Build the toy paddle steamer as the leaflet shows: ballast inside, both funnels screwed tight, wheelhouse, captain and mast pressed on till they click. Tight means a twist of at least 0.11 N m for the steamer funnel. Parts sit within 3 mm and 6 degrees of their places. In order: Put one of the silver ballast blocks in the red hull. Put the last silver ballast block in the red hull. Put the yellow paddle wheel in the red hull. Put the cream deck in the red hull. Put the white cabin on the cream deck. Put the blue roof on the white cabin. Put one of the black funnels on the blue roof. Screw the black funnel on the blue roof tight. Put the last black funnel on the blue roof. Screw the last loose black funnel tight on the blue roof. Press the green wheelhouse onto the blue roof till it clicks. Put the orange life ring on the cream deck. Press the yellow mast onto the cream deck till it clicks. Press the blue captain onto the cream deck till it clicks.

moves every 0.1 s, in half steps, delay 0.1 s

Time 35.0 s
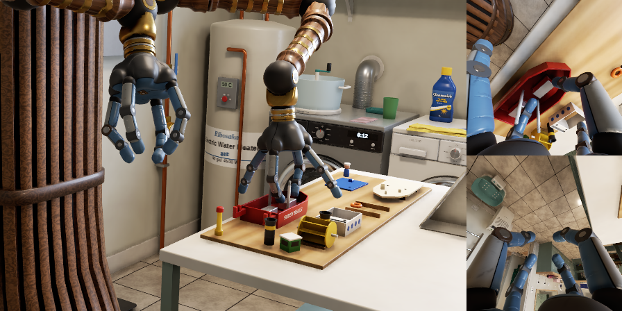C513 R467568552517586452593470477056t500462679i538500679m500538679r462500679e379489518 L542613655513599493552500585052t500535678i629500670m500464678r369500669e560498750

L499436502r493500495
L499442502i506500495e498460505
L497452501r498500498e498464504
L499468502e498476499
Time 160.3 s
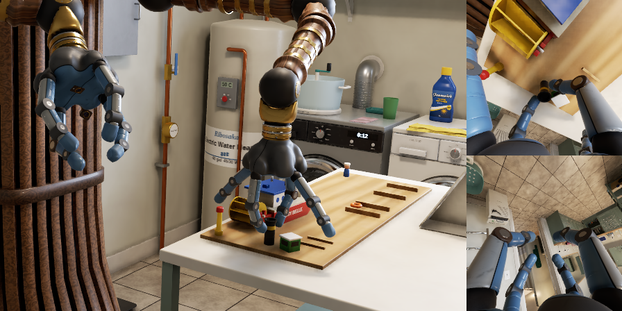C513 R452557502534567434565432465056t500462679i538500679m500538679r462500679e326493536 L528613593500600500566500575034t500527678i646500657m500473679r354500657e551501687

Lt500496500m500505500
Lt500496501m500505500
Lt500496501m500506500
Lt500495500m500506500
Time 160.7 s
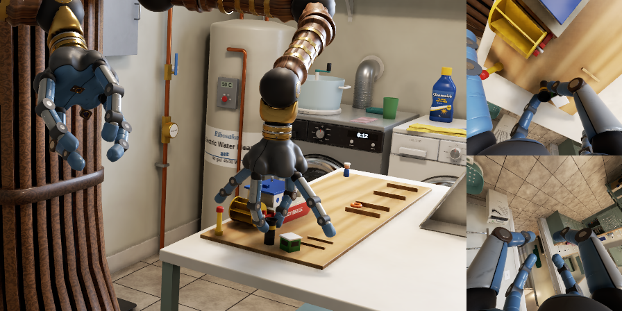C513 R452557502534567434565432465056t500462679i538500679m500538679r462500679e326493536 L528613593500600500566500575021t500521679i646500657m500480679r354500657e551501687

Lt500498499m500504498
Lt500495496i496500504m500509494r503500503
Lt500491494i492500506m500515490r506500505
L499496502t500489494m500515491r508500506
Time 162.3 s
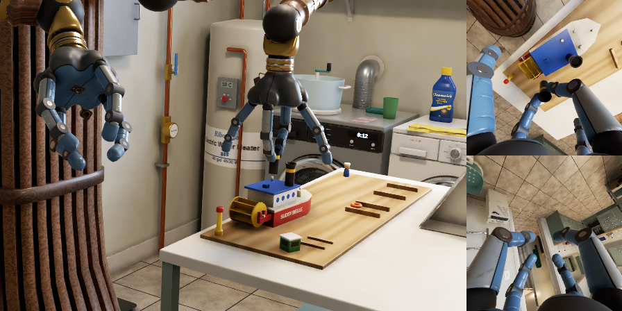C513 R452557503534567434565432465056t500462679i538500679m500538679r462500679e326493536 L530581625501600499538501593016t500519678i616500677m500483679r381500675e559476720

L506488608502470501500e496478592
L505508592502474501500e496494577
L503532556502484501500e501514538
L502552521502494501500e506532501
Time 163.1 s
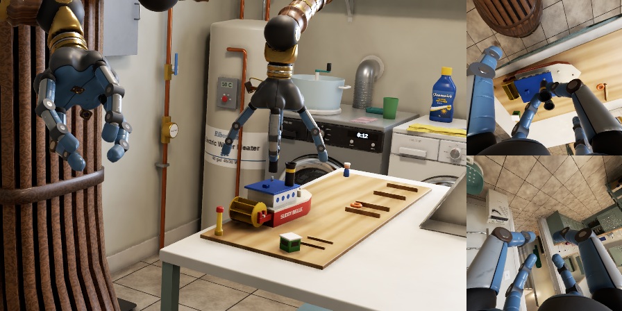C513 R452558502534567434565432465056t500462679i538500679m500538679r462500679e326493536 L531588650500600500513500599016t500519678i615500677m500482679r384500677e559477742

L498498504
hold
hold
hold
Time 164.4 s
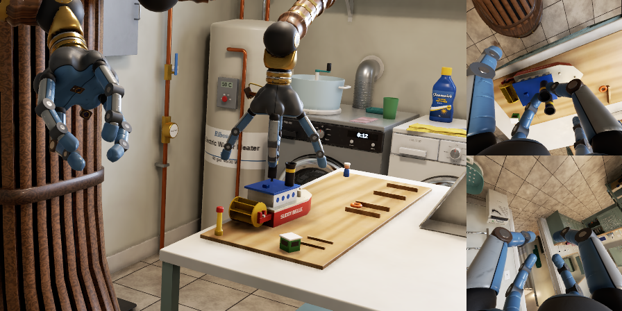C513 R452557502534567434565432465056t500462679i538500679m500538679r462500679e326493536 L531591650500600500513500599016t500519678i615500677m500482679r384500677e560479741

hold
L499502502500516500500t500491495m499515491
L501502503499534502500
L501500503500558500500e500496496
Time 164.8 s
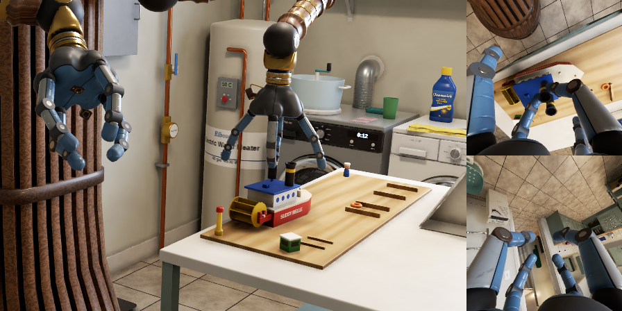C513 R452557502534567434565432465056t500462679i538500679m500538679r462500679e326493536 L531592650500600500522500598016t500519678i615500677m500483679r384500677e560479741

L501500503500578500500
L499500502500588500500e500492491
L499500502500588500500
L499500502500588500500e501494498
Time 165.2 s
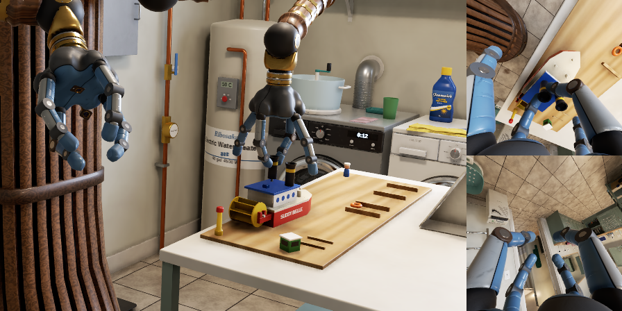C513 R452557502534567434565432465056t500462679i538500679m500538679r462500679e326493536 L531592650500600500573500568016t500519678i615500677m500482679r384500677e560478740

L498500504500588500500
L499500502500588500500e501494498
L499500502500580500500
L499500502500548500500
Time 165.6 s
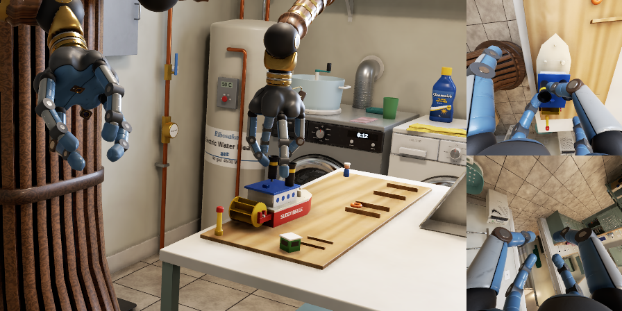C513 R452557502534567434565432465056t500462679i538500679m500538679r462500679e326493536 L531592650500600501599500515016t500518678i615500677m500482679r384500677e560476739

L499500502498516499500
hold
hold
Lt500493497m500511494
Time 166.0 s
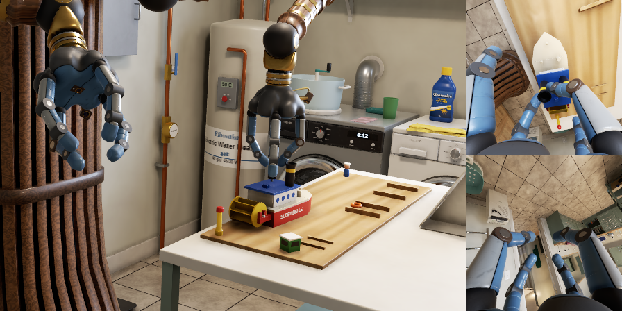C513 R452557503534567434565432465056t500462679i538500679m500538679r462500679e326493536 L531592650501600500600499493016t500518678i615500677m500482679r384500677e560476739

L499500502499500502500t500498499m500504498
Lt500501500m500499500
L499500502500500500500t500501500m500499500
Lt500502500m500498500
Lt500502500m500498500
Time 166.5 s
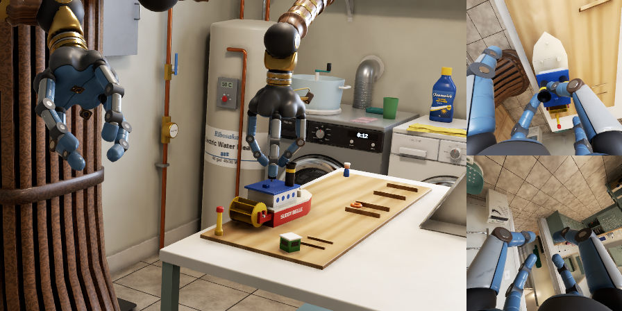C513 R452557502534567434565432465056t500462679i538500679m500538679r462500679e326493536 L531592650500600500600500493019t500520679i615500677m500481679r384500677e560476740

Lt500506500i506500497m499493500r495500497
Lt500506500i517500491r483500491
L500498504i517500491m500494500r480500488
Li516500490r481500488
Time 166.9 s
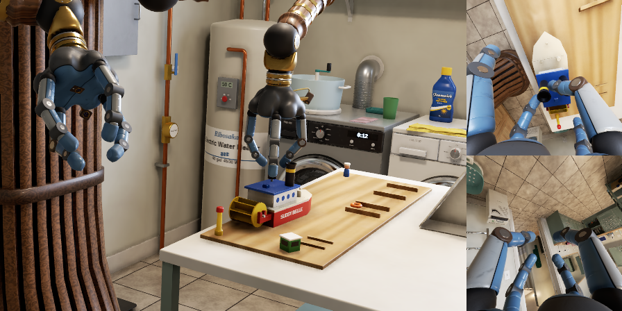C513 R452557502534567434565432465056t500462679i538500679m500538679r462500679e326493536 L531592650500600500600500493030t500525679i621500674m500476679r379500674e560477739

Li515500489r485500489
Li513500490r490500492
Lr494500495
L498498504i504500496
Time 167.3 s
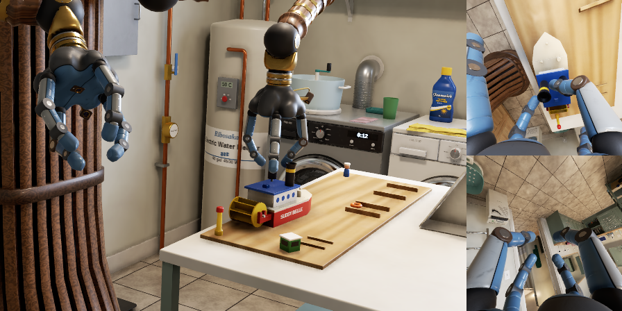C513 R452557502534567434565432465056t500462679i538500679m500538679r462500679e326493536 L531592650500600500600500493035t500527679i642500661m500473679r357500660e560476740

L498496504r498500498
L498492504i501500499e498492495
L499488502i505500496e498488495
L499480502i505500496
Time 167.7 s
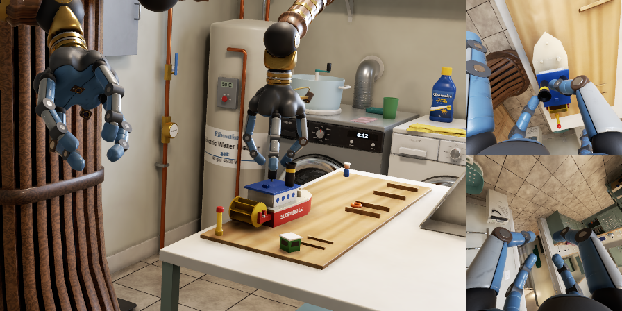C513 R452557502534567434565432465056t500462679i538500679m500538679r462500679e326493536 L531591650500600500600500494035t500527679i642500661m500473679r355500658e559475740

L500476504500494500500
L500484504500460500500
L499494502500424500500e501500498
L499498502500410500500
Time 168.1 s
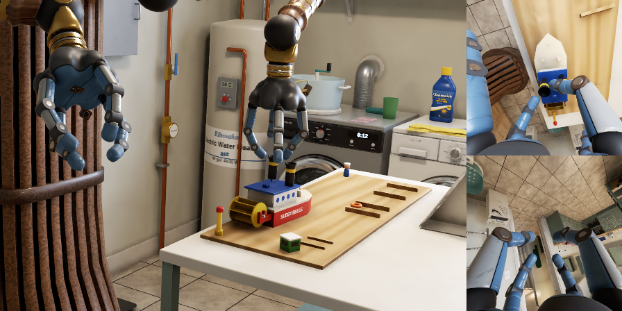C513 R452557502534567434565432465056t500462679i538500679m500538679r462500679e326493536 L531587650500600500600500507035t500527679i645500658m500473679r354500657e559473741

L499500502500408500500e501502498
L499502502500406500500
L498502504500406500500e502508496
L498504504500408500500e502504496
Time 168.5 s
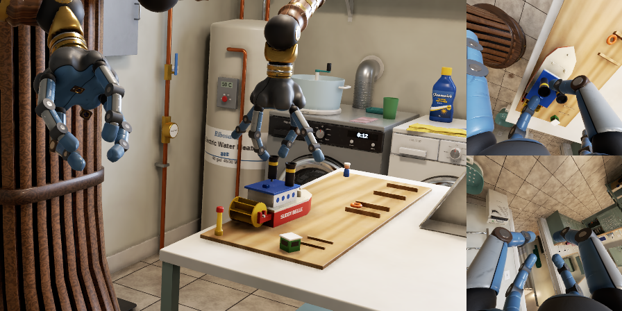C513 R452557502534567434565432465056t500462679i538500679m500538679r462500679e326493536 L531587650500600500571500570035t500527679i645500659m500473679r354500657e559473740

L498506504500408500500
L499504502500432500500e503510499
L501500503498470499500
hold
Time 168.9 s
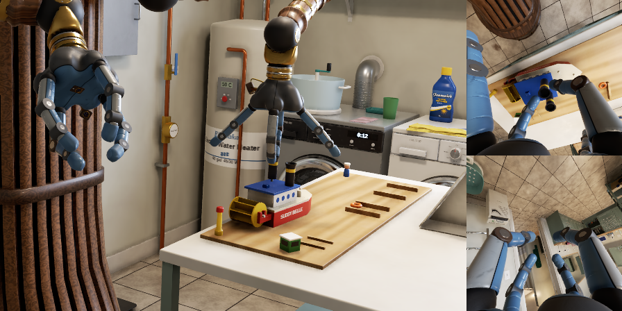C513 R452557502534567434565432465056t500462679i538500679m500538679r462500679e326493536 L531588650500600501514499599035t500527679i645500659m500473679r354500657e559475740

hold
Li501500499m500501500
L499498502500504500500t500496500m500505500
hold
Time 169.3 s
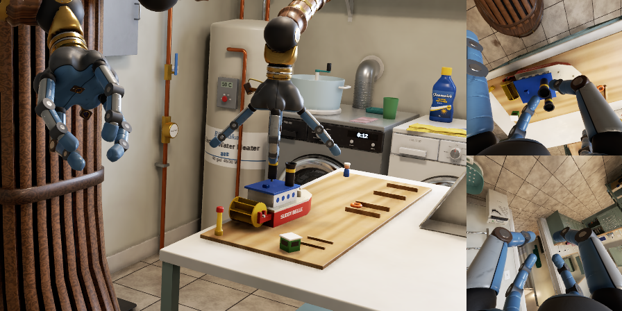C513 R452557502534567434565432465056t500462679i538500679m500538679r462500679e326493536 L531588650500600500511500599035t500527679i645500659m500473679r354500657e559475741

L499498502500504500500t500496500m500505500
L501498503500508500500t500495500m500506500
L501498503500520500500t500501500m500505500
L498498504500534500500t500499499m500503498e500500496
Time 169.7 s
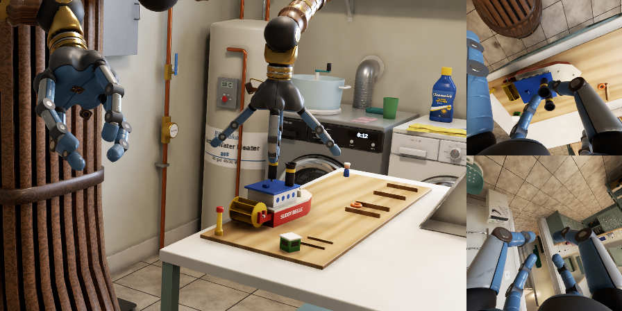C513 R452557502534567434565432465056t500462679i538500679m500538679r462500679e326493536 L531588650500600500516500599026t500523679i644500660m500478679r354500657e559475740

L498500504500558500500t500495497i500500499m500508495r503500503e500496496
L498500504500580500500t500490495i496500503m500513492r507500506
L498500504500590500500t500490495i492500506m501515492r508500506e500500496
L498500504500592500500i493500506r508500506
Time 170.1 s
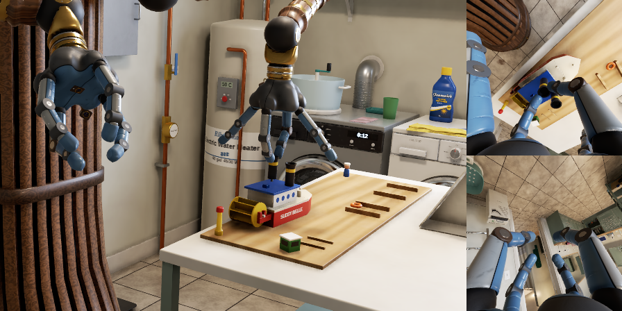C513 R452557502534567434565432465056t500462679i538500679m500538679r462500679e326493536 L531588650500600500548500588024t500522678i642500661m499479679r355500658e559474740

L498498504500592500500i495500503r508500506e500498496
L501498503500592500500i498500501r508500505
L501498503500592500500i497500502r508500505e500498496
L498498504500590500500i493500504r508500505
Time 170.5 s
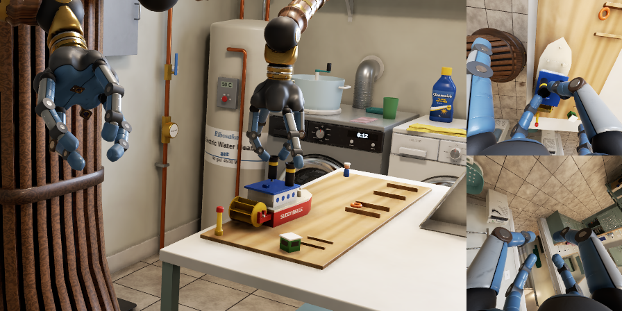C513 R452557502534567434565432465056t500462679i538500679m500538679r462500679e326493536 L531588650500600500597500526022t500521678i631500670m499479679r367500667e559474740

L498500504500590500500r508500505e500498496
L499500502500592500500i496500502r508500505
L499498502500592500500i496500502r509500504e501500498
L501498503499592502500i495500502r508500504e500498500
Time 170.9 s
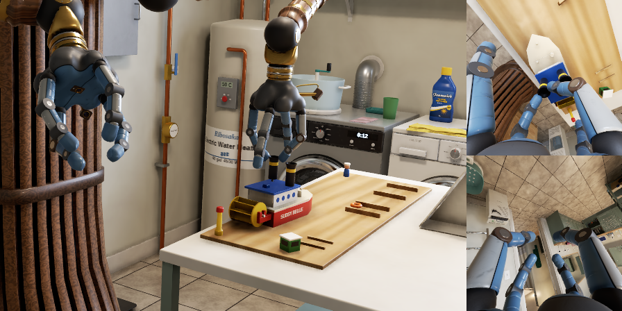C513 R452557502534567434565432465056t500462679i538500679m500538679r462500679e326493536 L531588650500600501590500457022t500521678i624500673m499479678r376500673e559473739

L501500503500592500500
L499498502498590499500i496500502e500498500
L498498504500590500500i496500502
L498500504500592500500e500498496
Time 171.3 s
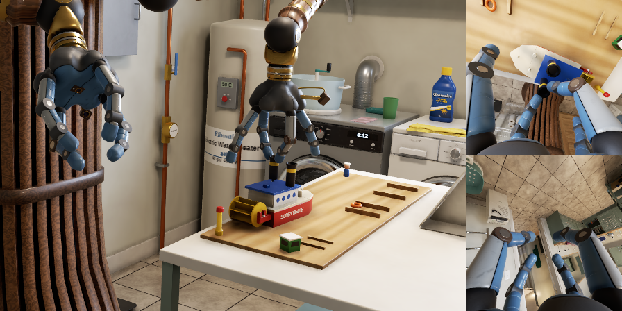C513 R452557502534567434565432465056t500462679i538500679m500538679r462500679e326493536 L531588650500600500540500409022t500521678i619500675m499479679r384500677e559472739

L499500502500580500500
L499498502500544500500
hold
hold
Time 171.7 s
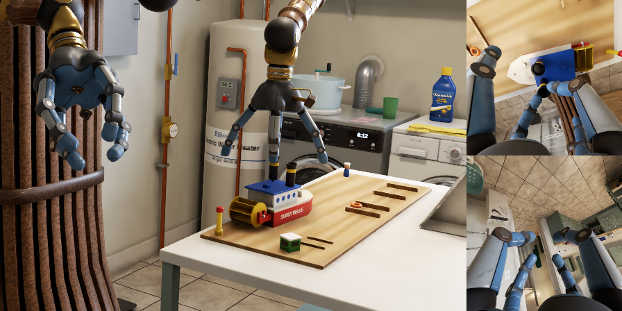C513 R452557502534567434565432465056t500462679i538500679m500538679r462500679e326493536 L531589650500600500488500401022t500521678i616500677m499479679r384500677e559472739

Lt500492496m501513493
L498498504500496500500t500496498m500506497
L498496504500494500500t500501500m500499500
L499494502500492500500t500501500
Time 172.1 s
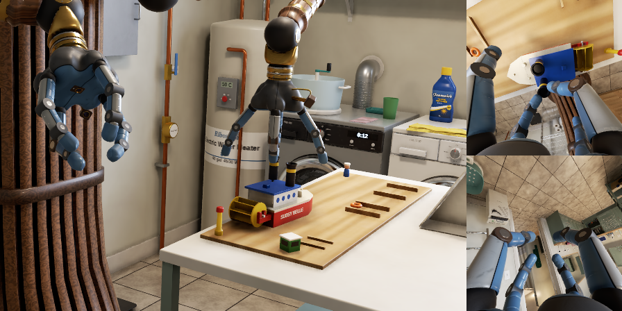C513 R452557502534567434565432465056t500462679i538500679m500538679r462500679e326493536 L531588650500600500487500401022t500521678i616500677m500479679r384500677e559472739

L501490503500482500500t500502500m500499500
L500490504498466499500t500502500m500499500e498492504
L498494504498442499500t500503500m500497500e499494502
L498498504500420500500i515500492m500496500r485500492
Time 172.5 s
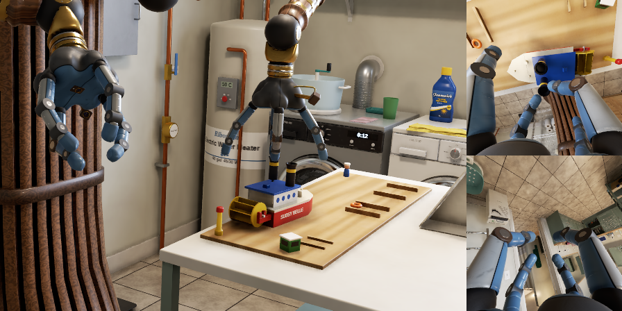C513 R452557502534567434565432465056t500462679i538500679m500538679r462500679e326493536 L531587650500600500503500400027t500524678i616500677m500477679r384500677e559471740

L499500502500410500500t500502501i517500491m500496500r483500491e502504496
L499500502500408500500i517500490r480500488
L499498502500408500500i514500490r484500489e501502494
L498498504500410500500t500501500i512500491r487500490
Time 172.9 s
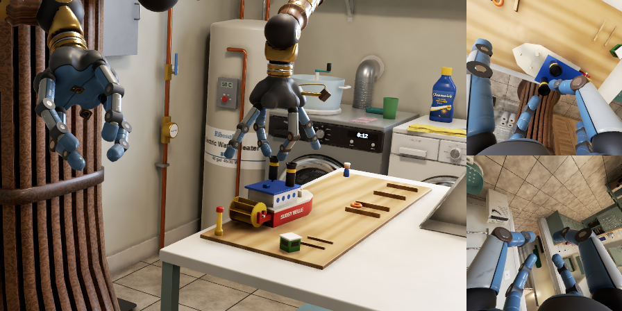C513 R452557502534567434565432465056t500462679i538500679m500538679r462500679e326493536 L531587650500600500564500423033t500526679i632500669m500473679r368500668e559471740

L498498504500410500500i510500492r492500493e501500498
L498500504500408500500i506500495r496500496
L501500503500408500500i503500497e500500496
L501500503500410500500
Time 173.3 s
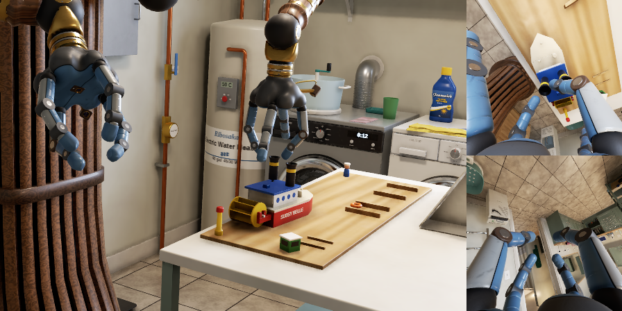C513 R452557502534567434565432465056t500462679i538500679m500538679r462500679e326493536 L531587650500600500597500474035t500527679i643500660m500473679r356500659e559471740

L499498502500410500500r499500499e501502498
L498498504500410500500i501500499
L498498504500410500500e500500496
L498500504500408500500
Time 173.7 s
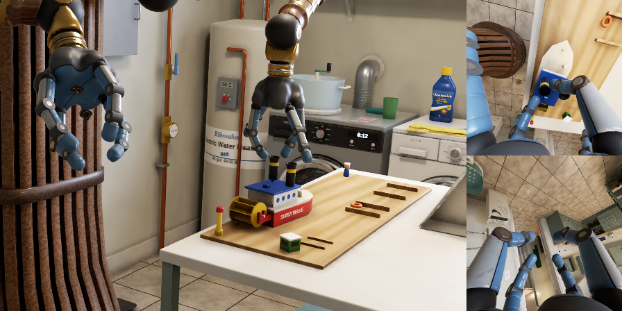C513 R452557502534567434565432465056t500462679i538500679m500538679r462500679e326493536 L531587650500600500586500551035t500527679i645500658m500473679r354500658e559471740

L499500502500408500500e501502498
L499500502498410499500
L499498502500410500500e501500498
L498498504500410500500
